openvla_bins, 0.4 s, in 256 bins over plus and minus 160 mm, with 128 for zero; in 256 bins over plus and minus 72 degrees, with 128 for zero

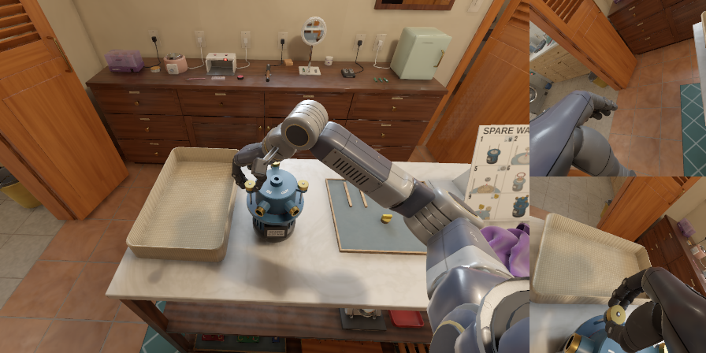R -36 22 605, -1 71 70, -84 -39 38, 18, tips 15 32 123, 24 63 124, 6 67 124, -10 43 56, -22 42 51. L -495 110 362, -1 71 70, 53 60 -60, 96, tips 15 12 123, 21 -106 124, 4 -106 125, -13 -107 122, -28 -104 102. Base. Head -12 45. Camera 644, 1 -71 -70

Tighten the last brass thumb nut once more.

128 126 130 128 129 129 56 120 108 135 130 136 130 128 140 132 128 128 128 128 128 128 128 128 127 128 128 128 255 128 128 128 128 128 128 128 128 128 128 128 128 128 128 128 128 128 128 128 128
